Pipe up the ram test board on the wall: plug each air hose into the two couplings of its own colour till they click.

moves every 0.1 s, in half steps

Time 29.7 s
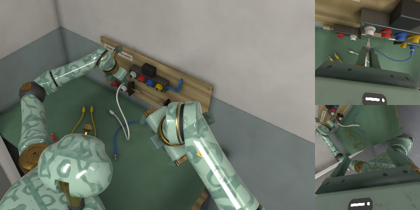C544 R501656380478585548556551434110e546652305 L468730524532587538577500436013e388700470

hold
hold
L500498500
L501494504503500497500
L502490506507500494500
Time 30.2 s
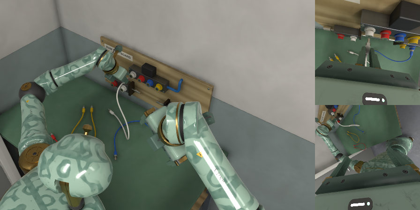C544 R501656380478585548556551434110e546652305 L468729525533585540577500436013e388700470

L504494507
L504498507
L506498507
L506498507
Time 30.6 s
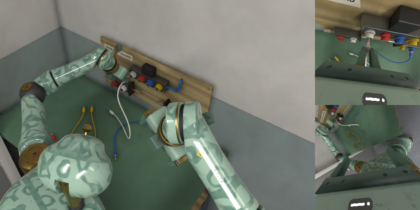C544 R501656379478585548556551434110e546652305 L468729526534585540577500436013e389700470

hold
hold
hold
L500498500
L497498495
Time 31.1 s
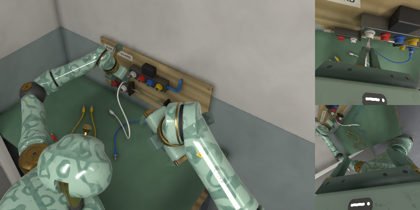C544 R501656380478585548556551434110e546652305 L468729526534585541577500436013e389700470

L494498491
L491498488
hold
hold
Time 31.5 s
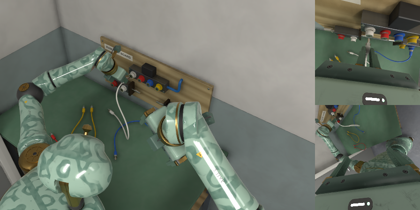C544 R501656379478585548556551434110e546652305 L467729524534584541577500436013e387700469

hold
hold
L502498501497498503500
L505500505495496505500
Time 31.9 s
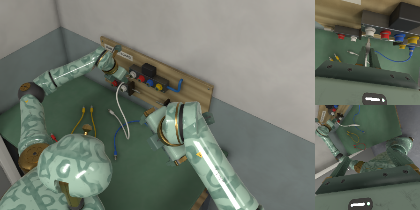C544 R501656379478585548556551434110e546652305 L468729525533586540577500437013e388700470

L508500506497496505500e520490507
L506500509e511490503
L504498507
L504498507
